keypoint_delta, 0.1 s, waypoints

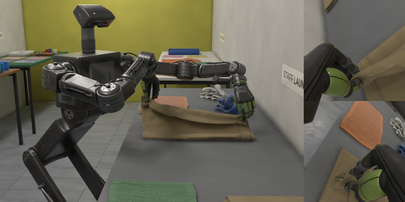R -27 388 1621, -1 100 0, 15 0 99, 0, tips 16 32 124, 21 48 125, 8 48 126, -13 47 122, -28 49 110. L 394 450 1527, 15 99 -1, 4 0 100, 1, tips 15 -37 125, 21 -54 127, 1 -50 127, -12 -47 122, -27 -49 110. Base. Camera 539, 0 24 97, 100 1 0

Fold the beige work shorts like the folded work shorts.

R498500500504500506502499497t503531487i497482491m497490494r500501500l500500500 L500500494499501494500500503t504465484i499521491m503511494r500500500l500500500 B497506500
